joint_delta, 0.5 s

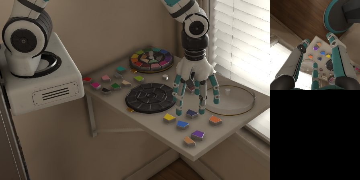R joints 20 26 120 0 34 -110, 482 -156 235, 0 0 -100, 0 100 0, 96, tips 0 -39 157, 62 -18 155, 37 52 155, -37 53 155, -62 -17 155. Torso joints 874. Base. Camera -29 -1108 956, 27 80 -53, 93 -37 -8

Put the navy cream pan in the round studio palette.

R500500500500500500439t500558478i462513496m477469496r524470496l538514496
